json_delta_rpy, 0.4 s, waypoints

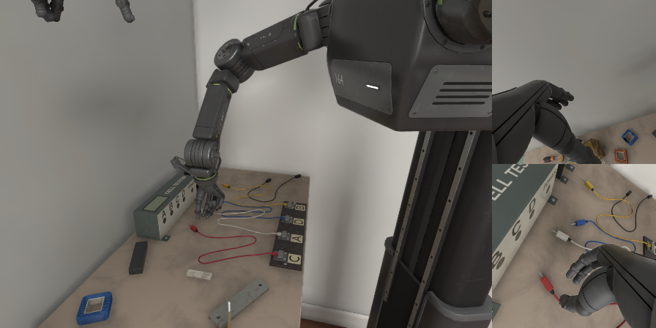R 395 -258 53, 28 27 -92, -51 -77 -38, 24, tips 12 22 104, 20 58 105, 5 58 105, -8 34 56, -18 33 50. L 511 -15 531, 0 0 -100, -100 0 0, 81, tips 13 10 103, 18 -89 104, 3 -90 105, -11 -90 102, -24 -88 86. Base. Camera 336 434 487, -9 -92 -37, -100 9 1

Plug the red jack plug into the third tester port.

{"right": {"position": {"x": 18.0, "y": 2.8, "z": -25.0}, "rotation": {"roll": -16.1, "pitch": 10.2, "yaw": -2.3}, "thumb": {"thumb_x": -0.1, "thumb_y": -0.2, "thumb_z": 0.0}, "index": {"index_x": 0.0, "index_y": -1.0, "index_z": 0.0}, "middle": {"middle_x": 0.0, "middle_y": -0.9, "middle_z": 0.0}, "little": {"little_x": 0.2, "little_y": 0.0, "little_z": 0.1}}, "left": {"position": {"x": 0.2, "y": 0.1, "z": -0.1}}, "base": {"forward": -0.2, "left": 0.1, "turn_left": 0.0}}
